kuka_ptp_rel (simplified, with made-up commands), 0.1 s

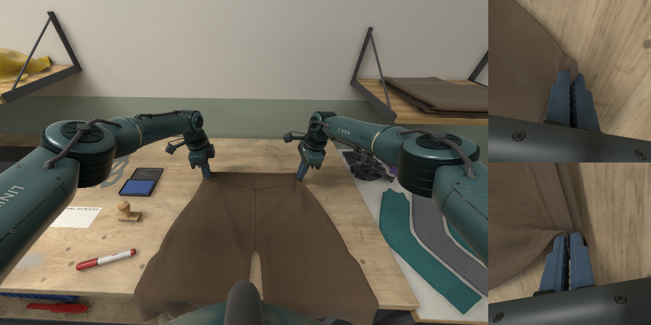R joints 83 16 -107 34 -69 72 -77, 632 -202 707, -1 14 -99, 100 2 0, 4. L joints 87 8 -119 34 121 -69 -69, 629 130 712, 0 -13 -99, 100 0 0, 3. Torso joints 505. Base. Head 0 40. Camera 115 0 1197, 76 0 -64, 0 -100 0

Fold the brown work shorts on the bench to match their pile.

R: PTP_REL {A1 -0.07, A2 -0.14, A3 0.03, A4 -0.31, A5 0.04, A6 0.06, A7 -0.16}
R: GRIP(6.1)
L: PTP_REL {A1 -0.09, A2 -0.13, A3 0.03, A4 -0.31, A5 0.03, A6 -0.09, A7 -0.14}
L: GRIP(0.0)
